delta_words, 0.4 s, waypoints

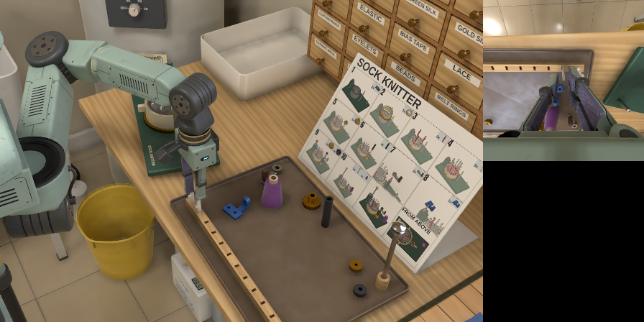R -81 916 899, 0 100 0, -50 0 87, 17. Base. Camera 1016, 1 68 73, 100 -2 0

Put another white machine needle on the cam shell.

R down 12
